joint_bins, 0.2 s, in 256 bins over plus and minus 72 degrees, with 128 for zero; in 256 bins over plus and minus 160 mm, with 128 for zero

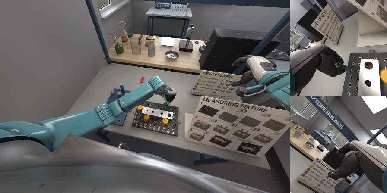R joints 43 63 -39 134 17 -69 62, 502 -270 384, 56 0 -83, 83 0 56, 65, tips 15 6 125, 24 86 125, 7 87 126. L joints 37 3 -47 81 25 -67 4, 486 -38 121, 0 1 -100, -73 68 1, 11, tips 15 -32 124, 24 -57 126, 6 -58 125. Torso joints 471. Base. Head 14 53. Camera 97 17 659, 58 15 -80, 25 -97 0

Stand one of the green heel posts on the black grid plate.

128 128 128 128 128 128 128 175 128 128 128 128 128 128 128 128 128 127 125 127 118 127 137 125 0 128 128 128 128 128 128 128 128 128 128 128 128 128 128 128
